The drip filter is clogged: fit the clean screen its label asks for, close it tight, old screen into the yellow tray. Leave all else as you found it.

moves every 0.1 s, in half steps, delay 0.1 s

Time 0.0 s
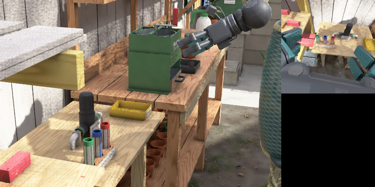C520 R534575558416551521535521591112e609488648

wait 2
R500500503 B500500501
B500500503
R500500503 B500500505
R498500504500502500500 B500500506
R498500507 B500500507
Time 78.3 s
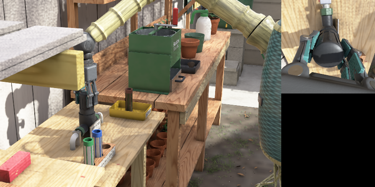C520 R446646632500600499564500423052e540527676

R501502499503606497500e500468443
R501502499503604497500
R501502499501604499500
R501502499501606499500e499472433
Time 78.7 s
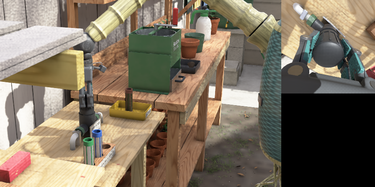C520 R446646632500600499490499400052e540520664

R501502499503606497500
R503502500503606497500e501480429
R503502500504606499500
R503502500503606497500
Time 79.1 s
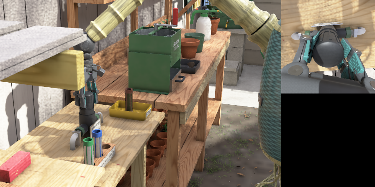C520 R446646632499600499429498430052e540516653

R503502500503606497500e497490422
R503502500504604496500
R503502500504604496500
R503502500503606497500e497504422
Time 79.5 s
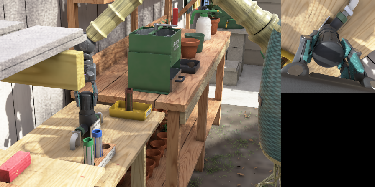C520 R446646632498600499401499511052e541513633

R503502500502604496500
R501502501502590496500
R501502501502576496500
R501502501502562496500
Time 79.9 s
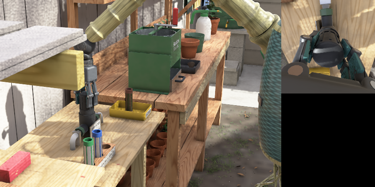C520 R446646632499600500428499569051e541514622

R501502501500550497500
R501502501501538499500
R501502501501530499500e498506486
R501502501501518499500
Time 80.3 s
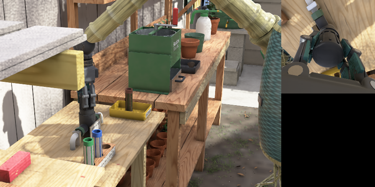C520 R446646632499600500459500591051e540516613

hold
R501502501500502500500
hold
R500500500500500500500
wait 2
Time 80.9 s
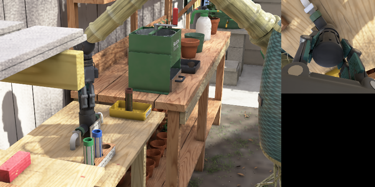C520 R446646632499600500466500594051e540516613

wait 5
R500500500500500500521
hold
hold
hold
R501500499500500500528
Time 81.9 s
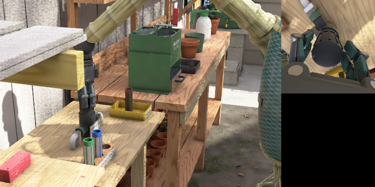C520 R446646632499600500466500594073e540516613

R501488499
R501470499
R504448499
R508428500
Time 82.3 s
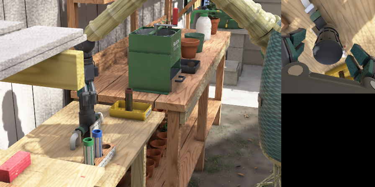C520 R446643632499600500466500594100e541514613

R516426499500500506500
R524442500501500518500
R530460500500500527500
R533468500500500527500
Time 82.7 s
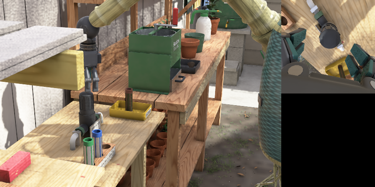C520 R449629632493600500466497594100e551504612

R528474499499500523500
R520482498499500517500
R510490499501500510500
hold
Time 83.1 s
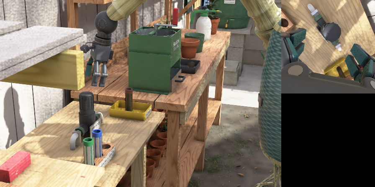C520 R455624632476597500467492594100e562494613

R501500499500500500500
hold
R501500501
hold
